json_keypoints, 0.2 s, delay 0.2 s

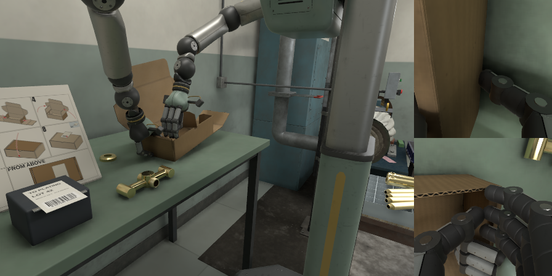R 416 125 99, -5 37 -93, -20 90 38, 0, tips 0 -7 144, 23 11 147, 0 7 147, -23 2 146. L 499 148 14, 0 -41 -91, -1 91 -41, 5, tips 0 4 141, 23 -19 146, 0 -19 145, -23 -19 146. Base. Camera -156 791 336, 52 -81 -28, -84 -55 2
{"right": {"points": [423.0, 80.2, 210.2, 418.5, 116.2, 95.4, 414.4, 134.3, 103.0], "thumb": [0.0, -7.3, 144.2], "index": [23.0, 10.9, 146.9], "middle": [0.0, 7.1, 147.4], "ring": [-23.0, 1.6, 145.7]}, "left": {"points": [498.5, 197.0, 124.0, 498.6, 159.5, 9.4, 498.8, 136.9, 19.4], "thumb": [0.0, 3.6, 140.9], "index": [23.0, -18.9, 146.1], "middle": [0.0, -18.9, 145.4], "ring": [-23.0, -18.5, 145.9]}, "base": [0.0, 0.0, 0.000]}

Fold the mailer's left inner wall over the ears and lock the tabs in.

{"right": {"points": [422.2, 68.4, 228.8, 418.6, 104.6, 114.1, 415.5, 122.9, 121.7], "thumb": [0.0, -4.8, 143.3], "index": [23.0, 2.7, 146.2], "middle": [0.0, 2.9, 145.9], "ring": [-23.0, 1.5, 145.8]}, "left": {"points": [498.0, 193.5, 129.5, 497.3, 158.7, 14.2, 497.6, 140.1, 21.5], "thumb": [0.0, 0.7, 140.4], "index": [23.0, -13.8, 144.8], "middle": [0.0, -14.9, 144.5], "ring": [-23.0, -13.6, 144.7]}, "base": [-0.1, 0.0, 0.000]}
